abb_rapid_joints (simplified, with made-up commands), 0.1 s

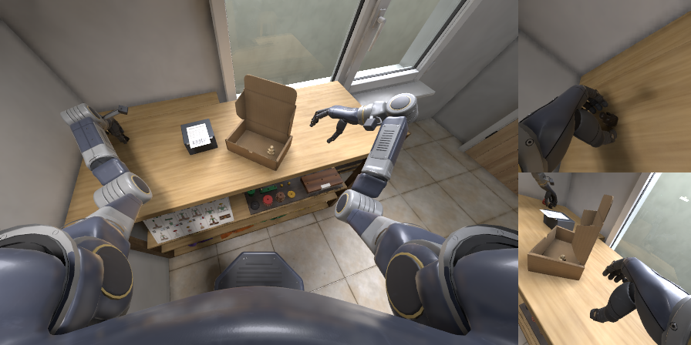R joints 19 44 8 72 49 -99 -50, 579 -234 905, 5 35 -93, 70 65 28, 72, tips 15 3 124, 21 90 126, 4 90 126, -13 91 121, -27 93 108. L joints 34 58 9 39 -4 -54 -5, 631 594 826, 7 5 -100, -82 -57 -8, 50, tips 15 -15 125, 21 -80 126, 4 -80 125, -12 -80 121, -27 -82 109. Torso joints 530. Base. Head 0 58. Camera 103 1 1377, 53 0 -85, 0 -100 0
T_ROB_R: MoveAbsJ [18.8,43.7,8.1,71.8,49.0,-98.7,-50.1], v10, fine, tool0;
T_ROB_R: g_MoveTo 72.1;
T_ROB_R: Set_thumb [14.7,3.0,124.5];
T_ROB_R: Set_index [21.4,90.1,125.5];
T_ROB_R: Set_middle [3.6,90.2,125.6];
T_ROB_R: Set_ring [-12.7,90.8,121.5];
T_ROB_R: Set_little [-27.3,92.7,107.9];
T_ROB_L: MoveAbsJ [33.6,57.6,8.7,39.0,-3.9,-54.3,-5.1], v10, fine, tool0;
T_ROB_L: g_MoveTo 50.3;
T_ROB_L: Set_thumb [14.9,-14.9,124.6];
T_ROB_L: Set_index [21.1,-79.9,125.6];
T_ROB_L: Set_middle [4.1,-80.4,125.1];
T_ROB_L: Set_ring [-12.3,-79.9,121.4];
T_ROB_L: Set_little [-27.3,-82.2,109.5];
Set_torso [530.5];
Set_base [0.0,0.0,0.0];
Set_head [0.0,58.0];

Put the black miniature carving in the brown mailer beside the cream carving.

T_ROB_R: g_MoveTo 72.3;
T_ROB_R: Set_thumb [14.8,2.8,124.4];
T_ROB_R: Set_index [21.3,90.3,125.5];
T_ROB_R: Set_middle [3.7,90.3,125.6];
T_ROB_R: Set_ring [-12.7,90.9,121.5];
T_ROB_R: Set_little [-27.3,92.2,108.1];
T_ROB_L: MoveAbsJ [33.7,57.4,8.7,37.7,-3.9,-52.8,-5.1], v60, fine, tool0;
T_ROB_L: g_MoveTo 44.9;
T_ROB_L: Set_thumb [14.9,-20.4,124.1];
T_ROB_L: Set_index [21.1,-76.7,125.6];
T_ROB_L: Set_middle [4.0,-78.8,125.1];
T_ROB_L: Set_ring [-12.4,-79.3,121.4];
T_ROB_L: Set_little [-27.4,-81.2,109.5];
Set_head [-0.1,57.9];
